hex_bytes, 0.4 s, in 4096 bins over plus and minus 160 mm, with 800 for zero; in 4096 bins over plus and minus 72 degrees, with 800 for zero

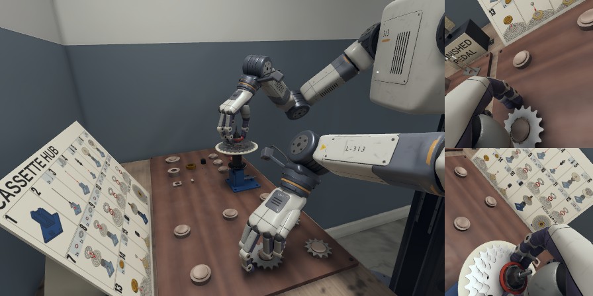R 33 210 679, 0 100 -1, -81 0 -59, 38, tips 15 19 125, 24 72 126, 6 72 125, -10 41 62, -22 40 56. L 70 364 371, -3 100 -2, 81 3 59, 76, tips 15 -2 125, 23 -93 125, 6 -94 125, -10 -40 65, -21 -39 59. Base. Camera 1210, -2 34 94, 100 5 0

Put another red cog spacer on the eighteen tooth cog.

800800800800800800C1580080080080080080080D80880680080080080080080080080080080080080031B8018187FF80C8068008008008008007FF8107FD80080E800800800
